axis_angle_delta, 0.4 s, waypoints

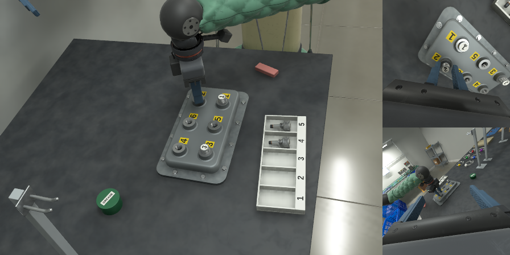R 814 -271 285, 47 84 -27, 80 -54 -27, 110. L 847 60 65, 0 1 -100, 88 47 0, 29. Camera 1469 387 718, -58 -34 -74, -35 92 -15

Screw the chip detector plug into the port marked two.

right position: 0.0 0.0 0.0; rotation: -0.57 -0.81 -0.14 0.1
left position: 0.0 -0.1 0.1; rotation: 0.31 -0.22 -0.92 0.4; gripper: 0.0
